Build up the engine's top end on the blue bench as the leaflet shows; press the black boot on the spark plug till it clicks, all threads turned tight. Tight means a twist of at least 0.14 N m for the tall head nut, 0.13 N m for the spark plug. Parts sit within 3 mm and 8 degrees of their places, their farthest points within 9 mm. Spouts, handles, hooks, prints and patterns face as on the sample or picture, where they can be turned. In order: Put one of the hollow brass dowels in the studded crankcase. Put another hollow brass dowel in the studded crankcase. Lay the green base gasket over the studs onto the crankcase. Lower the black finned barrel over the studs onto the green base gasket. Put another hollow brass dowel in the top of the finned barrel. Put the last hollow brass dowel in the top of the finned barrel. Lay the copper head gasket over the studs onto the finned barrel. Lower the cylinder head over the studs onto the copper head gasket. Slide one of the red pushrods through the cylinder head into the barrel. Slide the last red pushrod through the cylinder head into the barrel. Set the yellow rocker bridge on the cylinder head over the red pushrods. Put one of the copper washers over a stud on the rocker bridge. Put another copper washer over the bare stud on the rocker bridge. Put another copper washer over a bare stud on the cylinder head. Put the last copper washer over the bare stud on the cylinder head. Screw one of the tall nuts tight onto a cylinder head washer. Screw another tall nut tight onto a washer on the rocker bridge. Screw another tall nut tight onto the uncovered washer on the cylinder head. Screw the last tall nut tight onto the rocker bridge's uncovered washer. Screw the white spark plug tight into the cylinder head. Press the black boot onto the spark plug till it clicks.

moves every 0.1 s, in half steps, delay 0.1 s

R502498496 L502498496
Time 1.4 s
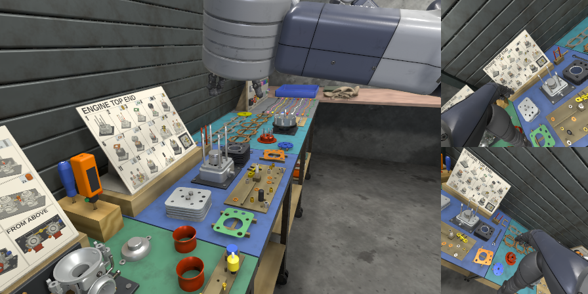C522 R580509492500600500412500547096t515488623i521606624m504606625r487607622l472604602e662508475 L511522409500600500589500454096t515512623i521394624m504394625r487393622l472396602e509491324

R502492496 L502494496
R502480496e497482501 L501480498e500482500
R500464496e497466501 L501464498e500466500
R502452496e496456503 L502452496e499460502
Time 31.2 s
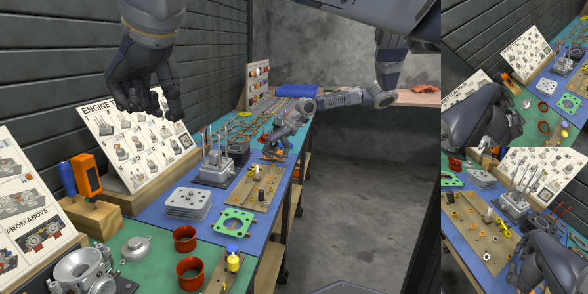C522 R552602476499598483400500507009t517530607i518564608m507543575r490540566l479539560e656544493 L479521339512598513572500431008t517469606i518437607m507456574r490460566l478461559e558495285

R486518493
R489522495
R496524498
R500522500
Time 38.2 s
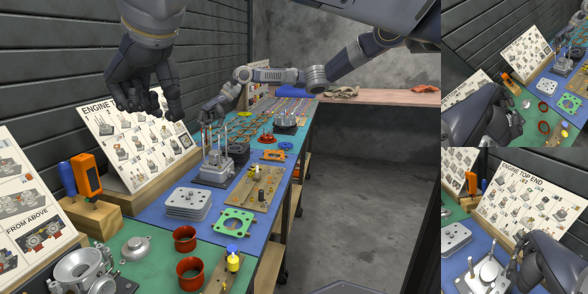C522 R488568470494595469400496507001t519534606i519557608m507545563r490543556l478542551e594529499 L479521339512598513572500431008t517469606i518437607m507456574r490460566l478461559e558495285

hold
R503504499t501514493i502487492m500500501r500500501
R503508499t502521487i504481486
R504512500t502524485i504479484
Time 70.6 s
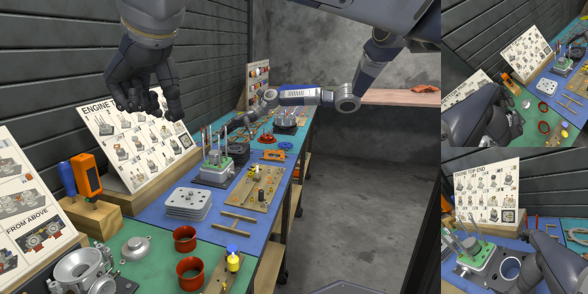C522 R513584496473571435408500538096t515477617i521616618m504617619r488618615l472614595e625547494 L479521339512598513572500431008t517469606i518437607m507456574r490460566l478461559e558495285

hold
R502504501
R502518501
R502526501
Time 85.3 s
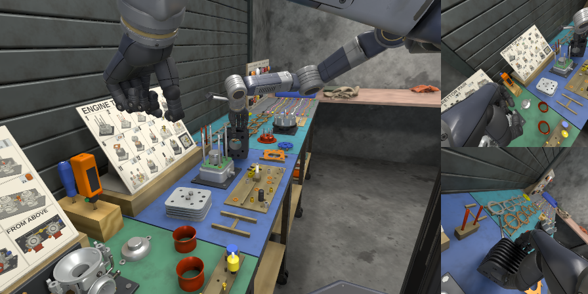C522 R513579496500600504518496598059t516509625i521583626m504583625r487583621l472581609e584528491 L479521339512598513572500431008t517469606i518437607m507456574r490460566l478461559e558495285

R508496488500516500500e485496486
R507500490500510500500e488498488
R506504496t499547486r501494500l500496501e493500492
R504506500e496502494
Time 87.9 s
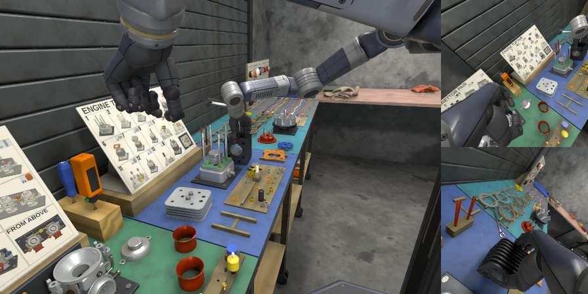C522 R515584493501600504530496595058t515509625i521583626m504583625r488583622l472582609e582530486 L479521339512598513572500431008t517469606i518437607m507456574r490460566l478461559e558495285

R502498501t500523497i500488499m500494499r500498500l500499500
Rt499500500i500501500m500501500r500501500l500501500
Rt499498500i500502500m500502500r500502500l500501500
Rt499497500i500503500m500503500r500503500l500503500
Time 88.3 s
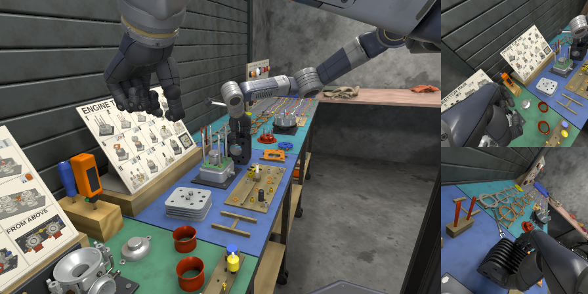C522 R514584494500600504530496595062t515508625i521584626m504584626r488584622l472583609e582530486 L479521339512598513572500431008t517469606i518437607m507456574r490460566l478461559e558495285

Rt499497500i500503500m500503500r500504500l501501500
R504500500t500491499i500508500m500508500r500508500l501506500
Rt500487499i500515500m500515500r500516500l500511498
Rt501482498i500521496m500522498r500522498l500516495
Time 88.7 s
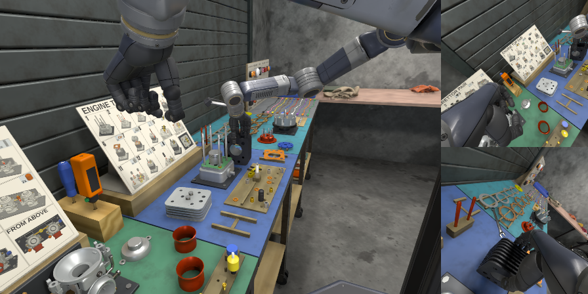C522 R514584493500600504530496595074t514502624i521591626m504590626r488590622l473588609e581530486 L479521339512598513572500431008t517469606i518437607m507456574r490460566l478461559e558495285

Rt501480494i500524491m500521495r500523494l500519490
Rt499483492i500516491m500517492r500520491l499519488
Rt498489494i500512493m500511494r500510494
Ri500506495m500505497
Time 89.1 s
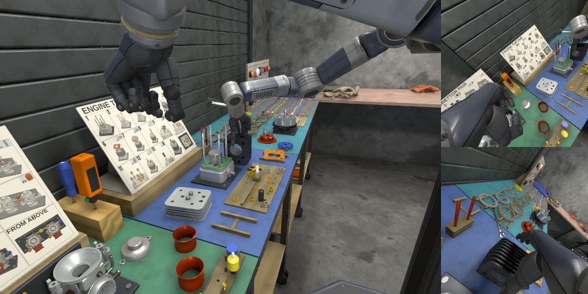C522 R515584493500600504530496595096t515478618i521615620m504614620r488617615l473609599e582530486 L479521339512598513572500431008t517469606i518437607m507456574r490460566l478461559e558495285

Rt500498499i500501499
Rl500503498
Rt502500499
hold
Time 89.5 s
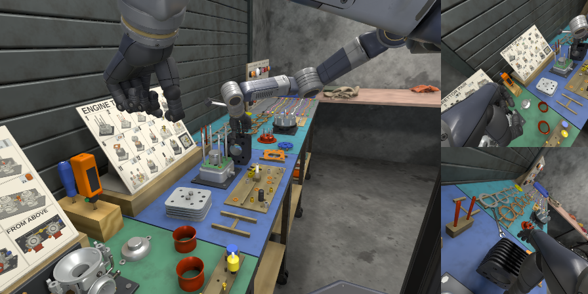C522 R515584493501600504530496595096t514476616i521618617m504618618r488618614l472614595e582530486 L479521339512598513572500431008t517469606i518437607m507456574r490460566l478461559e558495285

R503500499
R503502499
R502500501
R502494501
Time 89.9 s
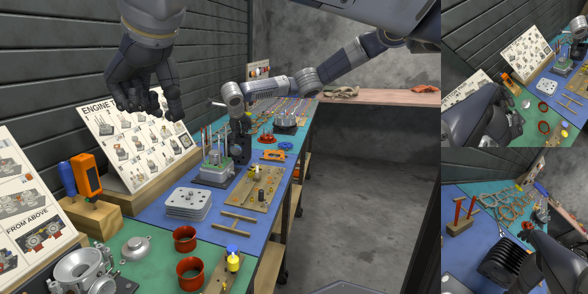C522 R515584493501600504530496595096t515476617i521617618m504618618r488618614l472615594e582530486 L479521339512598513572500431008t517469606i518437607m507456574r490460566l478461559e558495285

R502482501
R502470501
R503458504
R505450507499498502500
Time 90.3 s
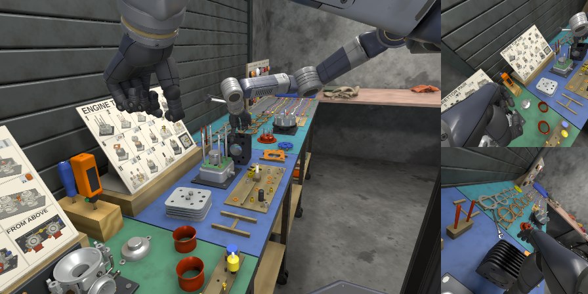C522 R514580493501600504530496595096t515476617i521617618m504618618r488618614l472615594e581529486 L479521339512598513572500431008t517469606i518437607m507456574r490460566l478461559e558495285

R507460508497490507500
R509480509493482514500
R510494511491476520500
R510496516491474520500e558518537
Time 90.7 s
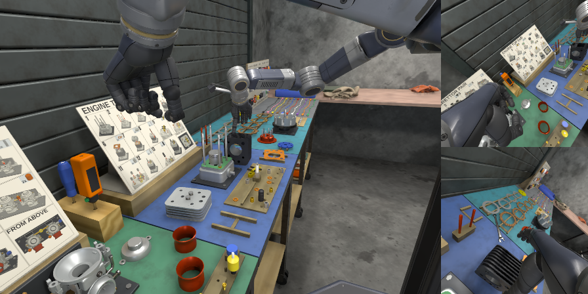C522 R515573495493600500521502598096t515476617i521617618m504618618r488618614l472615594e586529492 L479521339512598513572500431008t517469606i518437607m507456574r490460566l478461559e558495285

R510498516489474519500e560516533
R509500513488472521500e565520527
R511500514488472521500
R510500516490474522500
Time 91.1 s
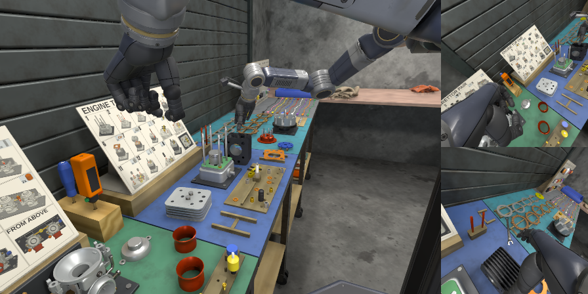C522 R516573497478597488498512599096t515476617i521617618m504618618r488618614l472615594e600534499 L479521339512598513572500431008t517469606i518437607m507456574r490460566l478461559e558495285

R509500518490474522500
R510500516488472521500
R508502515488472521500
R508502515490474522500e558516499
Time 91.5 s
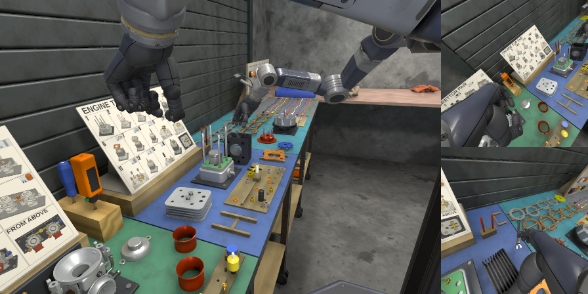C522 R517573500467591474475519595096t515476617i521617618m504618618r488618614l472615594e615539501 L479521339512598513572500431008t517469606i518437607m507456574r490460566l478461559e558495285

R509502513490474522500
R507504512488474521500
R507506512488474521500
R507508512489474519500
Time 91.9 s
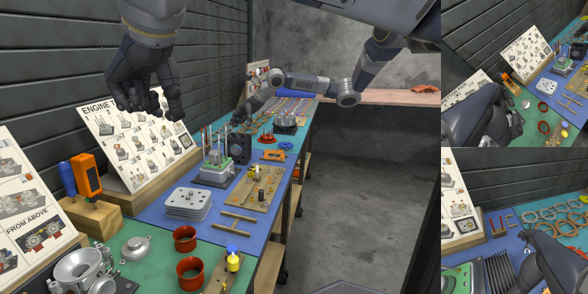C522 R518573502460582459453521586096t515476617i521617618m504618618r488618614l472615594e627543500 L479521339512598513572500431008t517469606i518437607m507456574r490460566l478461559e558495285

R506510512491472520500
R507516514490472522500
R507522512488474521500
R505526509488474521500e504500500
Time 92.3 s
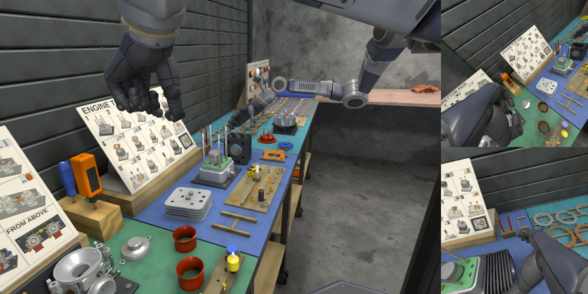C522 R519576505459571443433519572096t515476617i521617618m504618618r488618614l472615594e634544499 L479521339512598513572500431008t517469606i518437607m507456574r490460566l478461559e558495285

R503528508490472522500
R503528508490472522500
R503528504490472522500
R501530503490472522500
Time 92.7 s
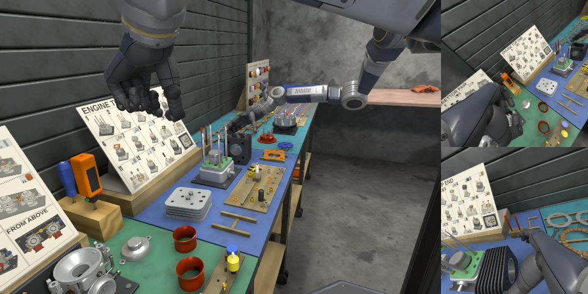C522 R519582506462559429418513555096t515476617i521617618m504618618r488618614l472615594e633545498 L479521339512598513572500431008t517469606i518437607m507456574r490460566l478461559e558495285

R501528503491474520500
R501526503491476520500
R503520504492480516500
R501514503495486511500
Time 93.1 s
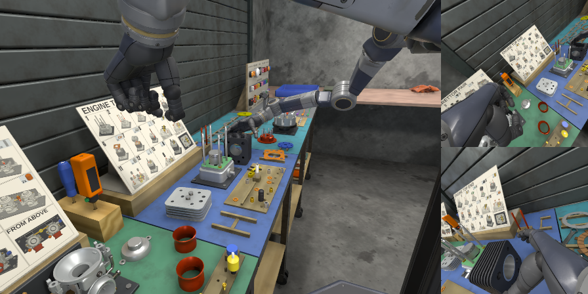C522 R519588506469548418407503537096t515476617i521617618m504618618r488618614l472615594e623545497 L479521339512598513572500431008t517469606i518437607m507456574r490460566l478461559e558495285

R502506501497494505500
hold
R504500500
hold
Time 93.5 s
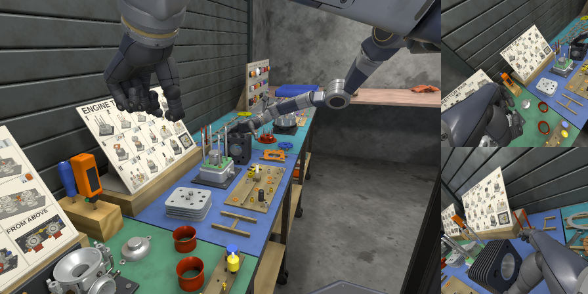C522 R519589507470545416406500533096t515476617i521617618m504618618r488618614l472615594e617543498 L479521339512598513572500431008t517469606i518437607m507456574r490460566l478461559e558495285

hold
hold
R500514491494500504500
R498526481488500506500
R494524475489500504500
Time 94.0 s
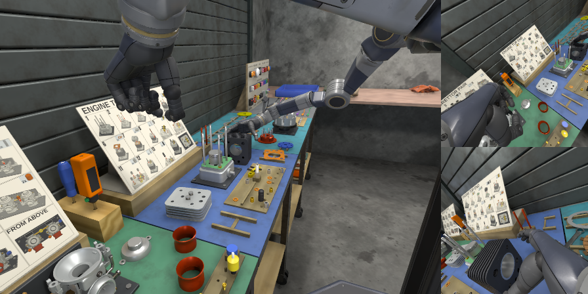C522 R519591506470543415406500533096t515476617i521617618m504618618r488618614l472615594e616543497 L479521339512598513572500431008t517469606i518437607m507456574r490460566l478461559e558495285

R493516472492500503500
R493508472
R493500477
R498498486
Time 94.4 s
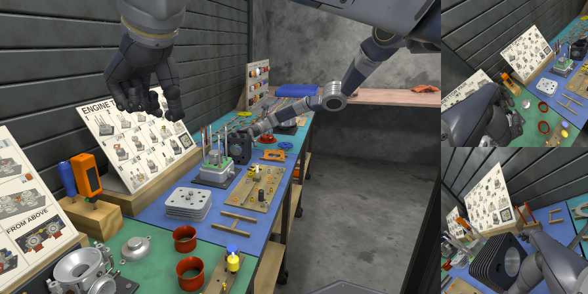C522 R517595500469537412406500533096t515476617i521617618m504618618r488618614l472615594e612545494 L479521339512598513572500431008t517469606i518437607m507456574r490460566l478461559e558495285

R500498496
hold
R502498501
hold
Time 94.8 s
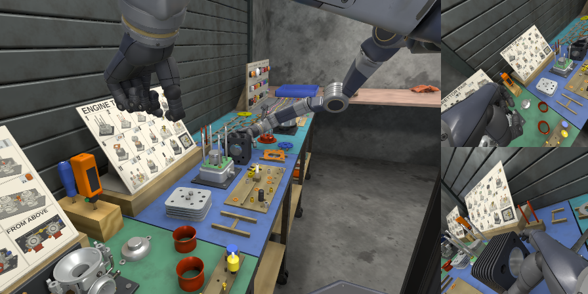C522 R516595498469537413406500533096t515476617i521617618m504618618r488618614l472615594e613546493 L479521339512598513572500431008t517469606i518437607m507456574r490460566l478461559e558495285

hold
Rt500505503i500494504m500496503r500496503l500495504
hold
Ri500493504m500496503r500496503
Ri500492504m500495503r500495503l500495504
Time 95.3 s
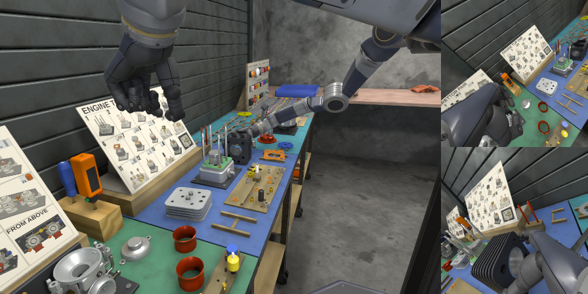C522 R516594498469538413406500533096t515480619i521612621m504614621r488615617l472611597e613546493 L479521339512598513572500431008t517469606i518437607m507456574r490460566l478461559e558495285

Ri500493503m500495503r500495503l500495504
Rt500501501i500494503m500495503r500495503
Rt500497498i500499500m500495502r500495503l500494504
Rm500495502r500495502
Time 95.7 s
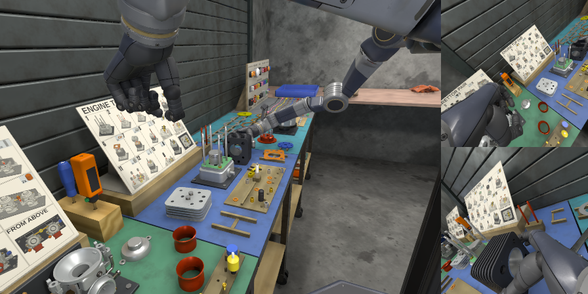C522 R516595498469537413406500533096t515481620i521608623m504609624r488610620l472606601e613546493 L479521339512598513572500431008t517469606i518437607m507456574r490460566l478461559e558495285

Rm500495501r500495501l500496502
Rm500496500r500495500l500496502
Rm500496500r500495500
Rm500495500r500495500l500502499
